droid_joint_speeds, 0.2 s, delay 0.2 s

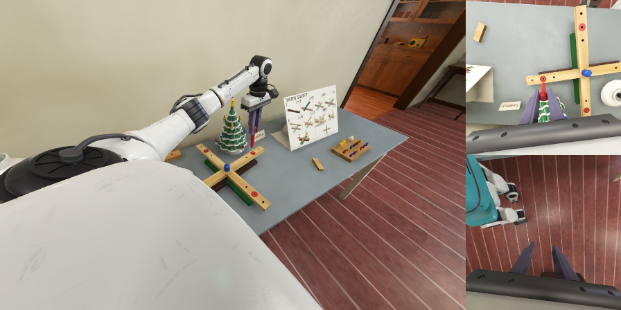R joints 102 72 -66 127 -63 115 -4, 300 -300 364, 0 0 -100, 92 -40 0, 47. L joints 69 44 -41 54 56 -107 91, 563 469 206, 0 0 -100, -100 -4 0, 20. Torso joints 391. Base. Head 52 43. Camera 122 65 605, 45 57 -68, 78 -62 0

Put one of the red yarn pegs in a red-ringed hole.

[0.00, 0.00, 0.00, 0.00, 0.00, 0.00, 0.00, 0.63, -0.13, -0.02, 0.02, 0.07, 0.00, 0.07, 0.07, 1.00, 0.000, 0.000, 0.000, 0.00, 0.00, 0.00]
